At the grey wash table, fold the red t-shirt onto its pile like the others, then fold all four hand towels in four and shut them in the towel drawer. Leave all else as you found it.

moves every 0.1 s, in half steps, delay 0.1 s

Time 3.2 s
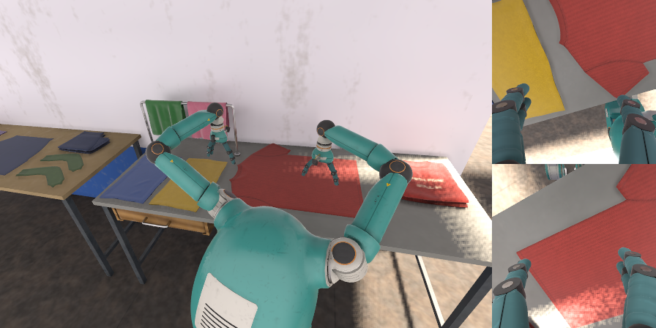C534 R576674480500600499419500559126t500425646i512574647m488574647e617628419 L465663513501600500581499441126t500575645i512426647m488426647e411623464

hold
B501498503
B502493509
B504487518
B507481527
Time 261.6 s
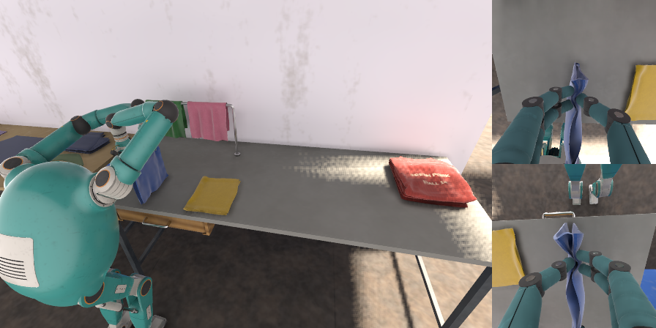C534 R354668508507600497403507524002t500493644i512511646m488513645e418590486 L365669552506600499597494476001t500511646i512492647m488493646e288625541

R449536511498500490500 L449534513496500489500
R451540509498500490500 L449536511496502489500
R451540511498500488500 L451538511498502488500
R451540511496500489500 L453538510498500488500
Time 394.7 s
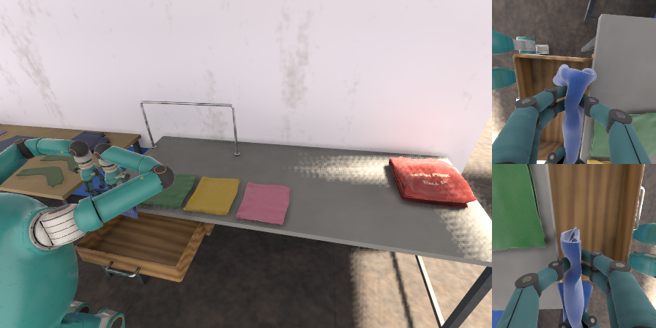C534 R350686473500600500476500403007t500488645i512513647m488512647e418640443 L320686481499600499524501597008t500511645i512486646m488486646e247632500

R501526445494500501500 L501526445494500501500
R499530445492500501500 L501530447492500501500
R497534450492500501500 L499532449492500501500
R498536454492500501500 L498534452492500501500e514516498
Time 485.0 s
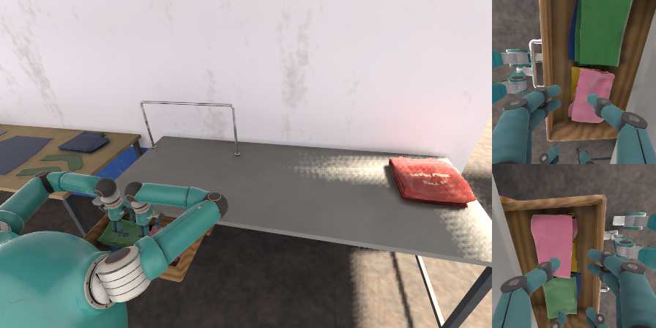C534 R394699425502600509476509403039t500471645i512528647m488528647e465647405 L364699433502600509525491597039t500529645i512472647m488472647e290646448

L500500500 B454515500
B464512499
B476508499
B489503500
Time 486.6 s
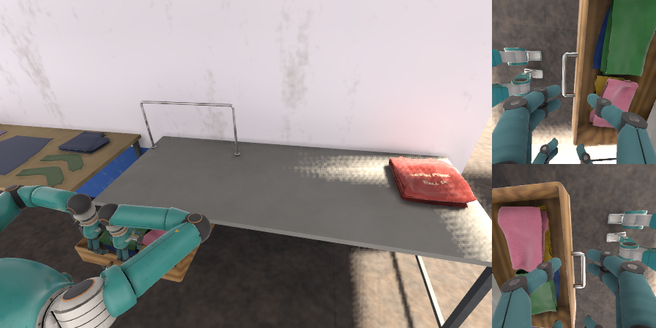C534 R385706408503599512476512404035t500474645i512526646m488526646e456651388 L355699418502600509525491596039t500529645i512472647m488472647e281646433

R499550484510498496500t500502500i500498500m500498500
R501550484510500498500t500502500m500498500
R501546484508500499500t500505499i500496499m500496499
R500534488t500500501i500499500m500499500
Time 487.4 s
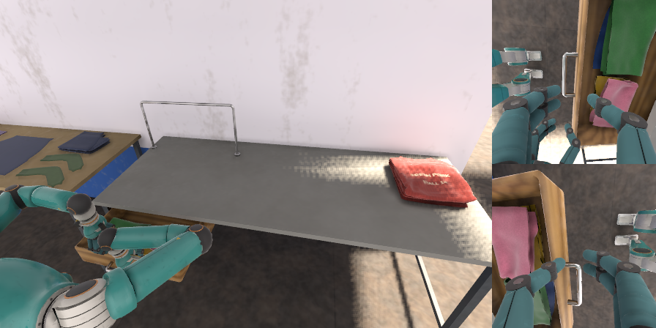C534 R385719404505598520476521405029t500477646i512523647m488523647e456660386 L355699418502600509525491596039t500529645i512472647m488472647e281646433

hold
Rt500499500
R502492502 L506504499502500500500
R505480505498500500500t500498500i500501500m500502500 L512510498504500499500i500501500
R508464509 L522520496508498499500t500496499i500503499m500503499
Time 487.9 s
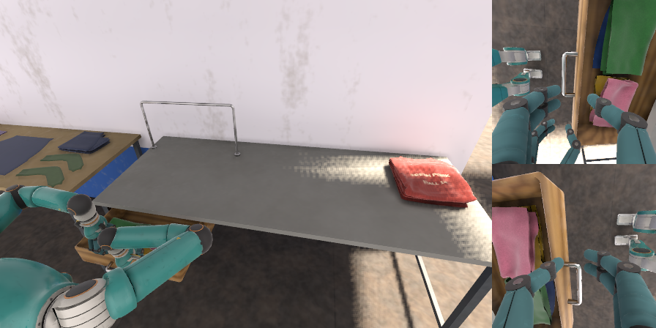C534 R385716404504598519476520405031t500475646i512523647m488524647e457658386 L356701417503599511524489596039t500529645i512473647m488472647e282647433

R511450514498500500500t500497500i500503500m500503500 L528526497511498496500t500500501i500501500m500501500
R516444522496500501500t500498500 L529524505511500496500t500497500i500503500m500503500
R519446529496500501500t500498500i500503500m500502500 L529518515508500499500t500496499i500503499m500503499
R525468538 L530512533506500499500t500497499i500502499m500502499
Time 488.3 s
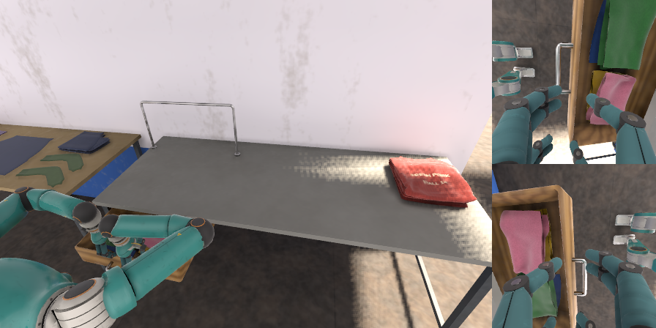C534 R389705410504598518476518405036t500473646i512526647m488526647e459650386 L363706420504598518524482595032t500525645i512476646m488475646e289650433

R528492546502500500500t500499500m500501500 L531510549506500499500t500501500i500499500m500499500
R532504555504500499500m500501500 L531508562t500504501i500496501m500497501
R536506565506500499500t500499500i500501500m500501500 L530504570504500497500t500505501i500496501m500496501
R537508571506500499500t500499500m500501500 L531504574506500497500
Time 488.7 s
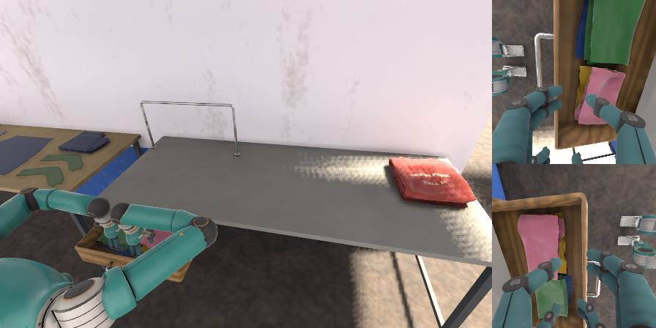C534 R396705423505598520476521405038t500472646i512527647m488527647e463649383 L370707434505598521523478595038t500528645i512473647m488473646e292650433

R537510575506500497500t500498500i500502500m500502500 L530506576506500499500i500498500
R536512577506500497500 L527508574506500499500
R531514576506500499500 L522510569506500497500
R528516570506500499500 L519514562
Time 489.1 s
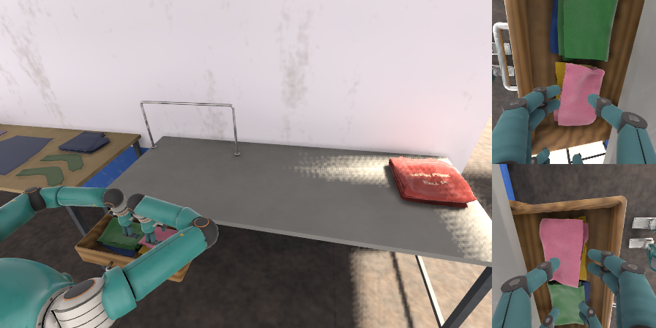C534 R403708438506597523477524406041t500470646i512529647m488529647e462649384 L376709448506597524523475594040t500529646i512472647m488472646e297651433

R524518565506500499500 L516520554504500499500
R521528559 L515532550504500499500
R518540554504500499500 L514542546504500499500
R515550550504500499500 L512548545504500499500
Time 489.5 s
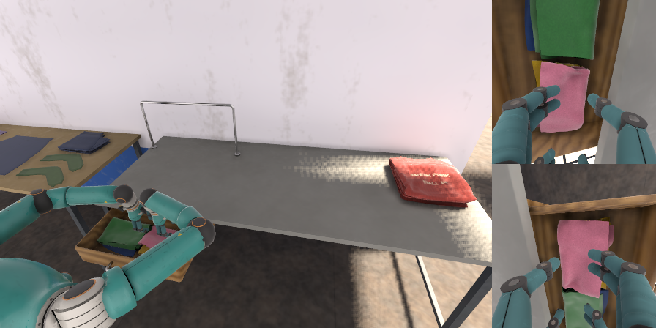C534 R408716453506596526477527406041t500470646i512529647m488529647e459653386 L379717461506596526523473593041t500529646i512471647m488472646e301654432

R515554548504500499500 L511550541
R511552541504500499500 L508548533504500497500
R509544531 L507542527
R505532519 L505528517
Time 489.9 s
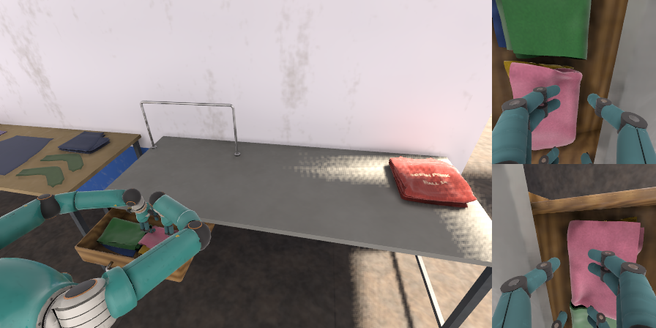C534 R410726460506596527477528407041t500470646i512529647m488529647e454659388 L381726468507596528523471593041t500529646i512471647m488472646e306659431

R504520511502500500500 L502516510
L501508504
R500502500
hold
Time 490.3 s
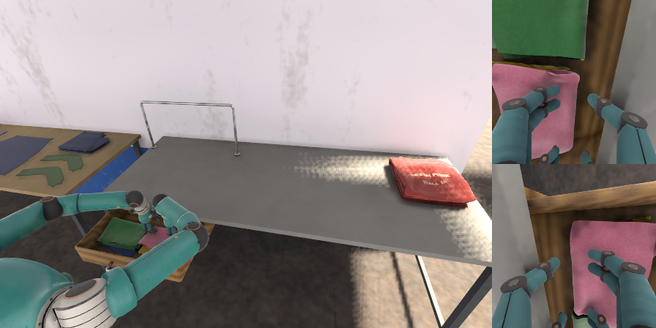C534 R411728462507596528477529407041t500470646i512529647m488529647e453660389 L382728469507596528523471593041t500529646i512471647m488472646e306660430

hold
R500504500 L500504502
R500508502 L500508502
R500516502 L500516502
R500522502 L500522502
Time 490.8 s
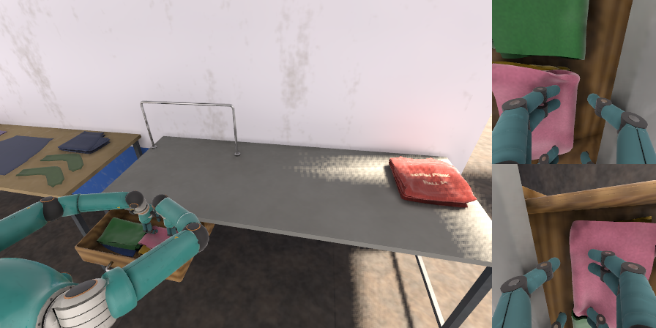C534 R411730462507596528477529407041t500470646i512529647m488529647e453661389 L382729470507596528523471593041t500529646i512471647m488472646e307661430

R500526502 L500526500
R500526502 L500524500
R500524498496500501500 L500524500496500503500
R499520496492500501500 L500522498492500503500
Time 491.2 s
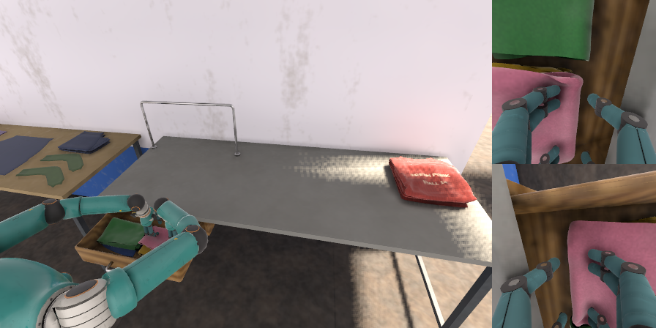C534 R411736462506596527477527407041t500470646i512529647m488529647e451664389 L382736470507596527523472593040t500529646i512472647m488472646e309664429

R499516496492500501500 L499516494490500502500
R497512494490500502500 L499512492490500502500
R497510494489500504500 L499510494490500502500m500499500
R499506494489500504500i500502500m500502500 L499508494488500502500i500498501
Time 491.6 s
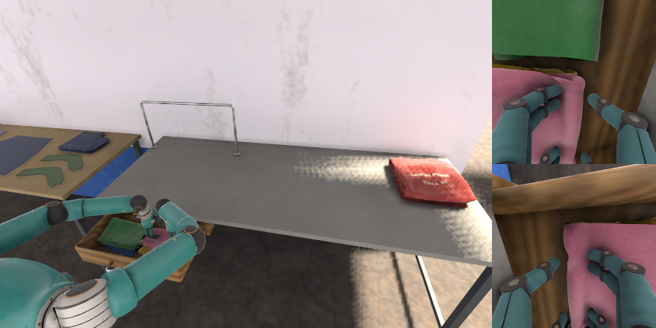C534 R410738461504598519476520405040t500470646i512527646m488527646e449665390 L381738468505598520523480595039t500529646i512473646m488473646e311665428

R499504494490500502500 L499504494488500502500i500497501
R499504494490500502500i500503501 L499504494490500502500i500496501m500497501
R499504494490500502500i500504501m500504501 L499504492490500504500
R499502494492500501500 L499502494492500503500i500495501
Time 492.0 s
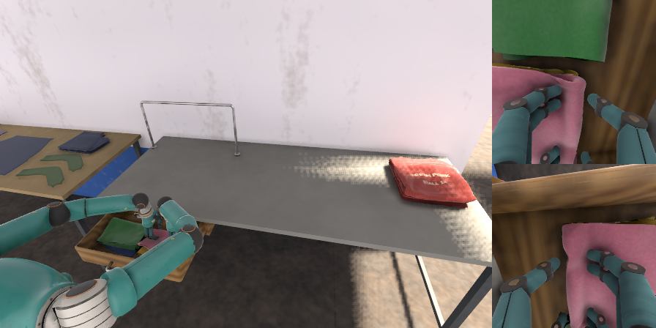C534 R410739460503599512476512404040t500470646i512527646m488527646e447665391 L381739467503599512524488596039t500529646i512473646m488472646e314665427

R499502494494500501500i500504501 L499502496494500501500m500497501
R499502496496500501500i500504501 L499502496496500501500
Ri500504501m500504501 L500502498i500496501
Li500496501m500497500
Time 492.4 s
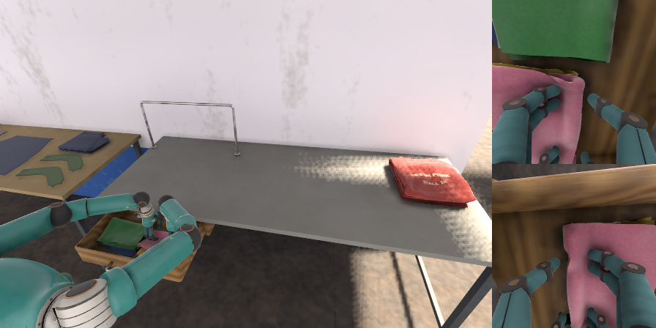C534 R410739459502600508476509403041t500470646i512528647m488528647e446665391 L381739466502600508524491597041t500529646i512472646m488471647e315665427

Li500496501
Rm500503500
Rt500505500i500497500m500497500 Lt500496500i500503500m500503500
R500504500498500500500t500506500i500495500m500495500 L500502498498500500500t500495500i500505500m500505500
R500504498496500501500i500495500m500495500 L500502498496500501500t500495500i500505500
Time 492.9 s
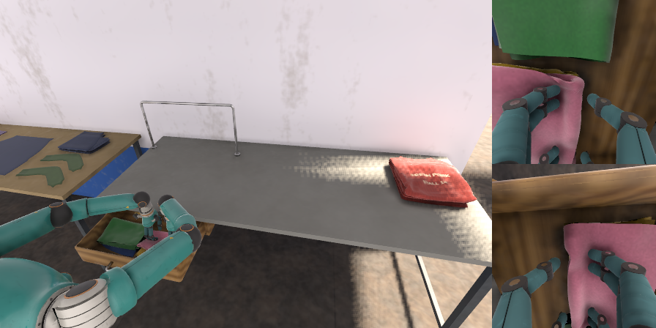C534 R410739459502600507476507403034t500475646i512526647m488526647e446665392 L381739466502600507524493597034t500526645i512475647m488474646e315665427

R500502498496500501500t500506500i500495500m500495500 L498502500496500501500t500495500i500505500m500505500
R500502500496500501500t500506500i500495500m500495500 L498502500496500501500t500495500i500505500m500505500
R500502500496500501500t500506500i500495500m500495500 L500504500496500501500t500495500i500505500
R500502500496500501500t500506500i500495500m500495500 L500504500496500501500t500495500i500505500m500505500
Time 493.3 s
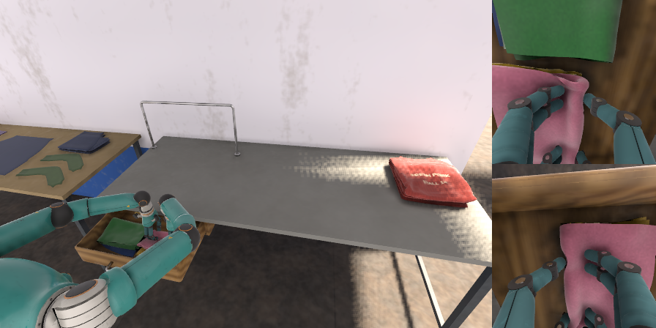C534 R410739458501600503476504403023t500481646i512522647m488522647e444665392 L381739466501600504524496597024t500520646i512479647m488478646e316665426

Rt500506500i500495500m500495500 L500502498t500495500i500505500m500505500
R500502500498500500500t500506500i500495500m500494500 L500502498498500502500t500495500i500505500m500505500
Rt500506500i500494500m500494500 Lt500495500i500505500m500505500
R500504498498500500500t500506500i500494500m500494500 L500504500498500500500t500495500i500505500m500505500
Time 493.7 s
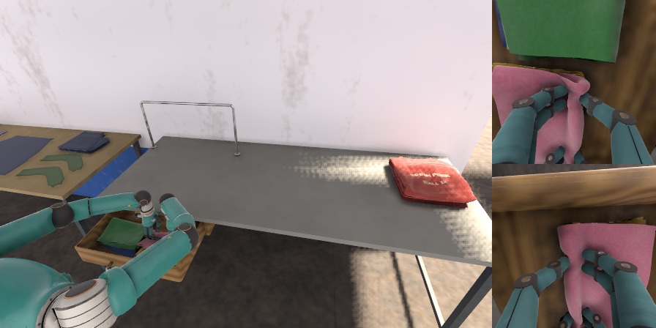C534 R410739458501600502476502403015t500486646i512519647m488518647e444665393 L381739465500600502524498597015t500515646i512483647m488483647e317665426

Rt500507499i500493499m500493499 Lt500494500i500506500m500505500
R500502498t500502499i500492499m500492499 L500504498t500494500i500506500m500506500
Ri500492499m500496499 Lt500493499i500507499m500506499
Ri500493499 L498502500t500498499i500508499m500507499
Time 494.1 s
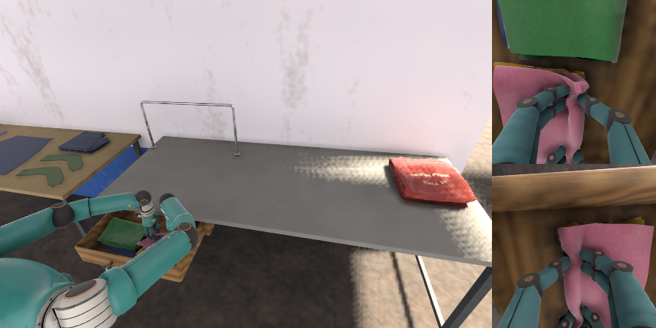C534 R409739458501600501476502403013t500485647i512514648m488516648e444665393 L381739465500600502524498597010t500513647i512486648m488485648e317665426

Ri500492499 Li500508499m500507499
Ri500492499 Lt500495498i500504498m500503499
Rt500508497i500494498m500493498 Lt500489496i500507496m500506497
Rt500513494i500490495m500489496 L500504502t500484494i500510495m500509496
Rt500517493i500487494m500486495 Lt500482492i500512495m500512495
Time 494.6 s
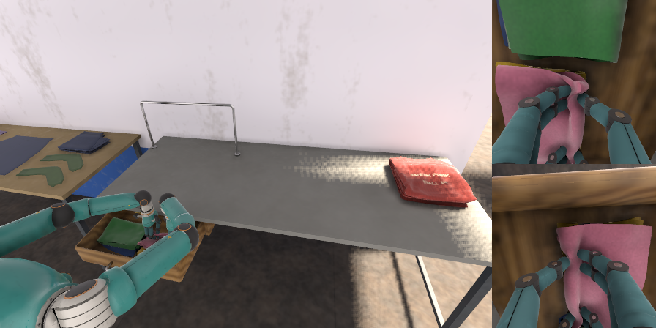C534 R409739457501600501476501403009t500487646i512512647m488515648e444665393 L381739465500600502524498597007t500512646i512488647m488487647e317665426

Lt500484493i500512495
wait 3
L498504500
hold
hold
R502500500 L498500502
R502496500 L498494500
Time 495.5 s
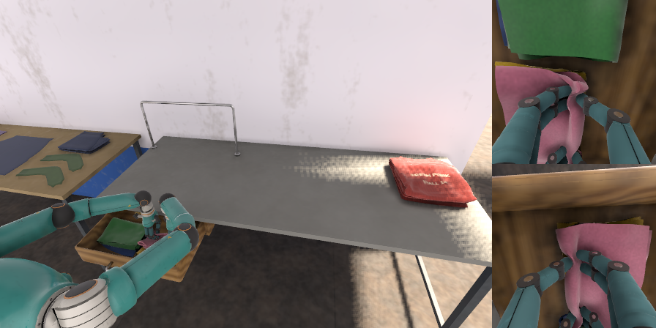C534 R409739457501600501476501403007t500489645i512511647m488516648e444665393 L381739465501600502524498597006t500511646i512488647m488487646e317665426

R502488498 L498486498
R501480496498500502500 L498480498498500500500
R501476496 L497476496496500501500
R499476494496500501500 L497474494496500501500
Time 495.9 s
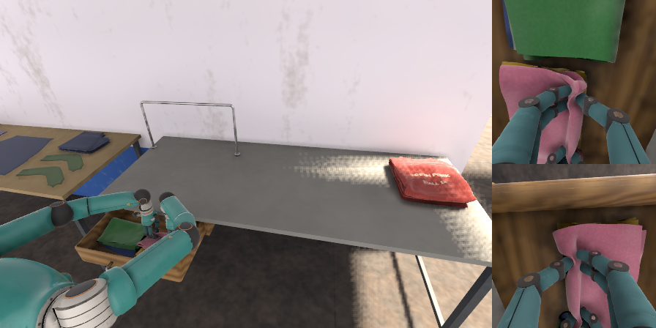C534 R410736457500600501476501403006t500490645i512511647m488515648e446663392 L380736464500600501524499597006t500511646i512488647m488487646e316663427

R499478492494500501500 L497474494494500501500
R497478492494500501500 L499478492494500501500
R498480490494500501500 L498482490494500503500
R498484490494500501500 L498484490492500503500
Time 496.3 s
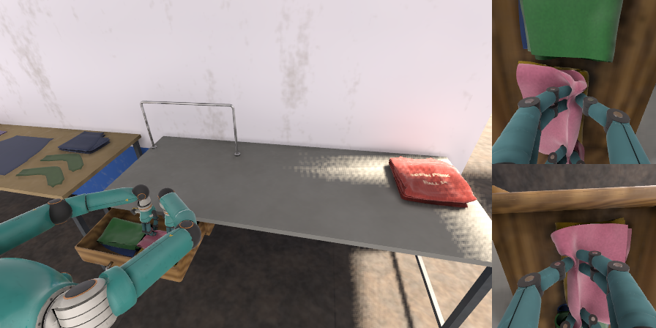C534 R409731455499600497476497403005t500491645i512511647m488514648e446661393 L380731462499600497524503597005t500510646i512489647m488487646e315661428

R499490492494500501500 L499488492
R499494496 L499494496496500501500
R500496498498500500500 L498498498
hold
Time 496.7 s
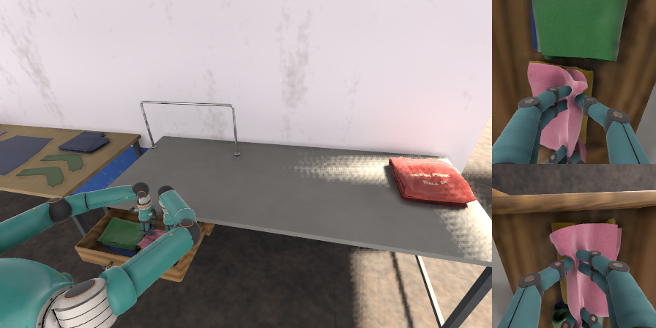C534 R409729454498600494476494403005t500491645i512511647m488514648e446660393 L379729461498600493524507597005t500510646i512489647m488487646e316660428

L500500500
L500500500
hold
R500500498 L500498498
R499496496498500500500 L499496496
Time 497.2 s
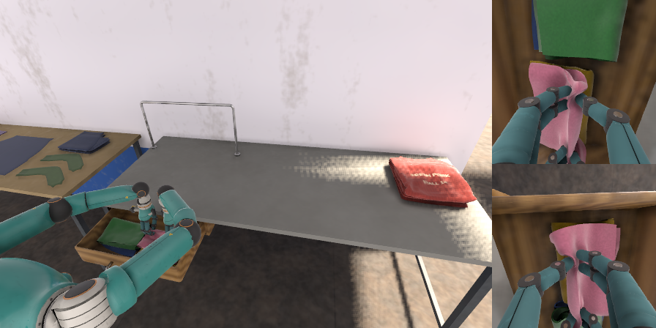C534 R409728453498600493476493403004t500491645i512511647m488514648e446660393 L379728461498600493524507597005t500510646i512489647m488487646e316660428

R499492492496500501500 L497492492498500500500
R498486490496500503500 L496488490496500501500
R498482486496500503500 L496482487494500501500
R497478482494500501500 L497476482494500501500
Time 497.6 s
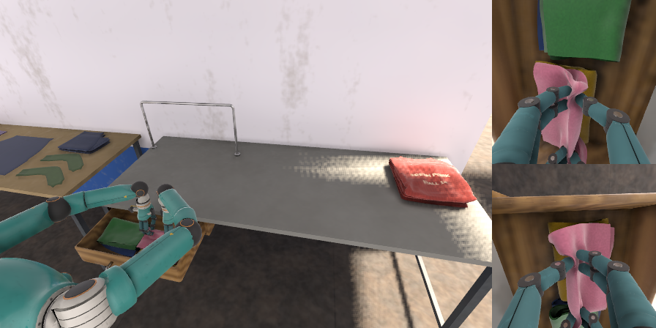C534 R408725451497600491476491403004t500491645i512511647m488514648e447659392 L379726458498600491524510597005t500510646i512489647m488487646e314659429

R494474479494500501500 L495472481494500501500
R494470477494502501500 L494470479494500501500
R494468477 L494468477
R494466479498500500500 L494466477
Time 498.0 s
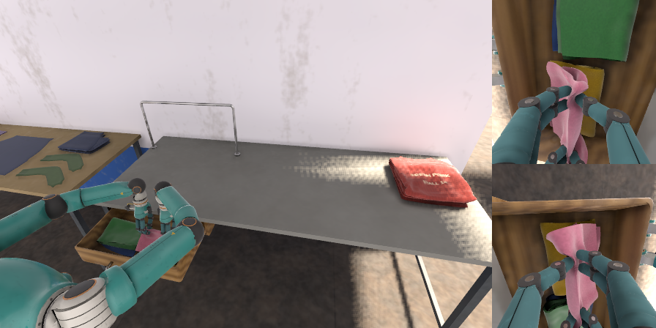C534 R407719446497599488476487404004t500491645i512511647m488514648e450657391 L378719454497599487524513596005t500510646i512489647m488487646e311657430

R494464479 L494462479
R494462479 L497462480
R496460478502500500500 L496462478500500500500
R497460480e517476493 L495462481502500500500
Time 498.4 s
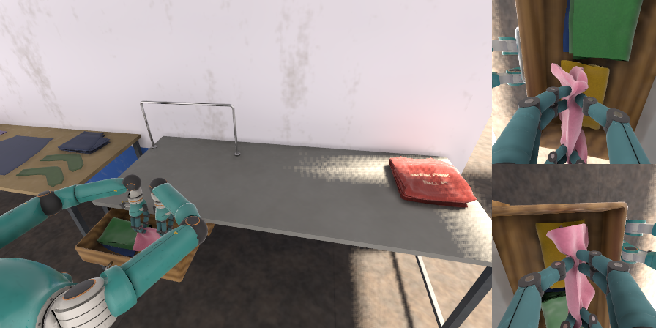C534 R406709441497599489476488404004t500491645i512511647m488513648e454653390 L376709448497599488524512596005t500510646i512489647m488487646e307653432

R495462483504500499500e515474493 L495460485504500499500
R496464487504500499500 L496462487504500499500
R498464490504500499500 L498464490504500499500
R499472492504500499500 L499470492504500499500
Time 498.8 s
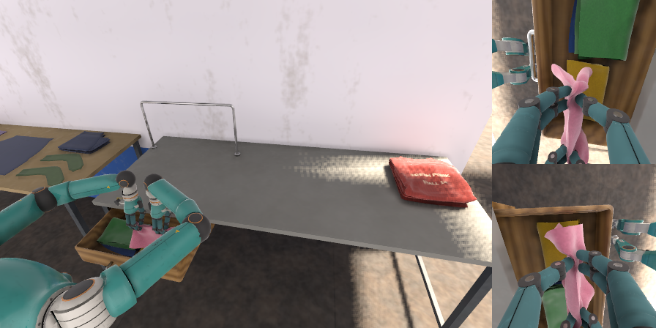C534 R405702438497600492476491403004t500491645i512511647m488513648e457648388 L376702446498600491524509597005t500510646i512489647m488487646e304649433

R499478494504500499500 L499476494506500499500
R499482496504500499500 L499484496
R500486498 L500488498502500500500
R500492500502500498500 L500492500
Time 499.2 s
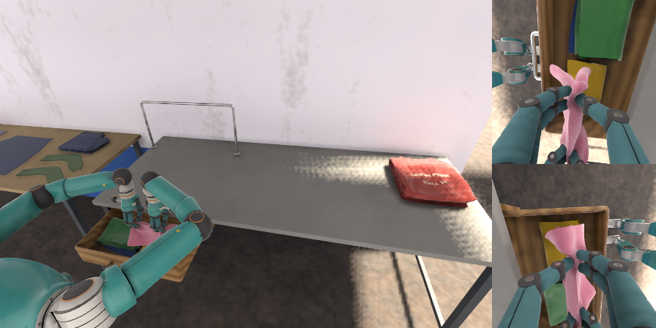C534 R405698437498600495476494403004t500491645i512511647m488513648e458646388 L375698445498600495524506597005t500510646i512489647m488487646e303647433

hold
hold
hold
hold
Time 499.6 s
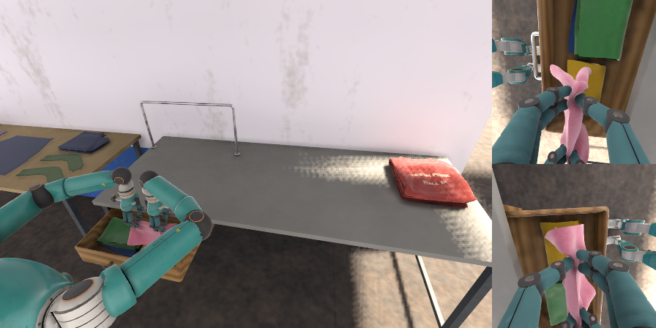C534 R405698438499600495476495403004t500491645i512511647m488513648e458646388 L375698445498600495524506597005t500510646i512489647m488487646e303647433

hold
hold
hold
hold
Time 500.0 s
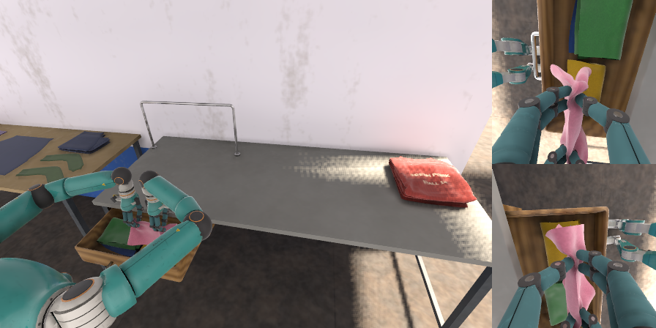C534 R405698438499600495476495403004t500491645i512511647m488513648e458646388 L375698445498600495524506597005t500510646i512489647m488487646e303647433

hold
hold
hold
hold
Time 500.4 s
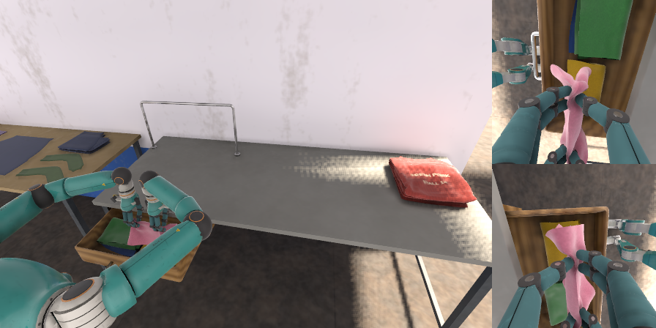C534 R405698438499600495476495403004t500491645i512511647m488513648e458646388 L375698445498600495524506597005t500510646i512489647m488487646e303647433

R500500498498500502500 L500500498498500500500
R500500498494500503500 L500502498494500501500
R500504498488500502500 L499504496488500502500
R497506496484500503500 L497506496484500503500
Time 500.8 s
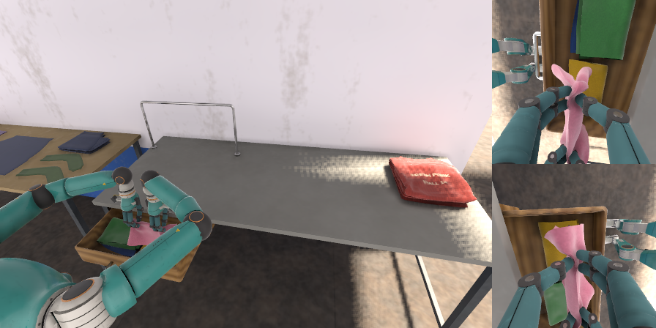C534 R405698437497599489476488404004t500491645i512511647m488513648e457647388 L375698444497599488524512596005t500510646i512489647m488487646e304647433

R499508494479500506500 L497508494479500506500
R499510494475500506500 L499510494475500506500
R499514496475500506500 L499512496475500506500
R500516498475500506500e476500516 L500516498477500506500e528498495
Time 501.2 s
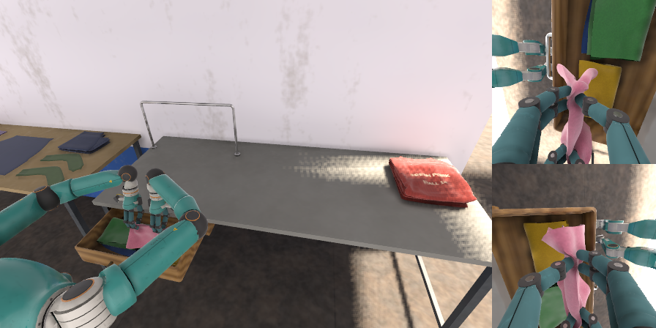C534 R404700435493596473477472407003t500492644i512512647m488513647e452649391 L375700443493596472523528593004t500509645i512489647m488487647e309650432

R502516500475500506500e474492517 L500516500477500506500e533496492
R500516502477500506500e469498518 L500516502475500506500e541498489
R500518502479500506500e467502518 L500520502477500506500e544500486
R503524504480500503500e467504518 L501522504480500503500e544506484
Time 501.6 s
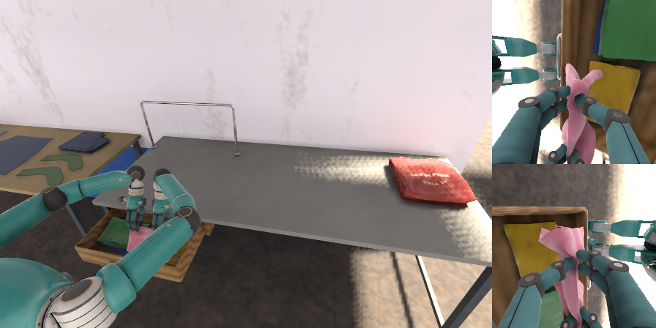C534 R404704435488589456478454414003t500492644i512511647m488512647e446649395 L375704443489589455521546586004t500509645i512489647m488487647e317649429

R503522508488500502500e474504513 L501522506488500502500e534510488
R504526511498500500500 L502526510
R506528521506500499500 L504528522506500499500
R507530529510500496500 L506530532512500498500
